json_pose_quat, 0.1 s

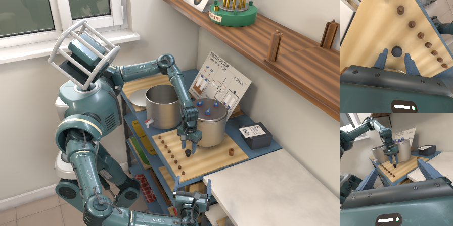R 489 -279 175, 9 100 0, 100 -9 0, 109. L 471 35 59, 0 1 -100, -85 53 0, 45. Base. Camera 447 -1115 1108, -5 81 -59, 100 6 0
{"right": {"position": [0.489, -0.279, 0.175], "rotation": [0.478, -0.523, -0.477, -0.520], "gripper": 0.109}, "left": {"position": [0.471, 0.035, 0.059], "rotation": [0.001, -0.486, 0.874, 0.003], "gripper": 0.045}, "base": [0.000, 0.000, 0.000]}

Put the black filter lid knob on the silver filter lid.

{"left": {"position": [0.469, 0.035, 0.041], "rotation": [0.000, -0.486, 0.874, 0.002]}}
